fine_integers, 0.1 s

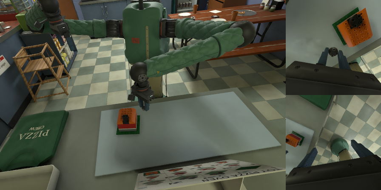R 577 -324 385, 0 0 -100, -52 -85 0, 110. L 759 133 145, 0 1 -100, -55 -83 -1, 31. Base. Camera 1290 279 715, -72 -20 -66, -20 98 -8
57668,-32410,38474,-30197,8528,-2,11000,75874,13318,14536,-29978,9069,111,3085,0,0,0

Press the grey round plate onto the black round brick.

57681,-32427,38496,-30206,8529,-14,11000,78899,8552,15252,-29991,9073,20,2099,6,-1,2
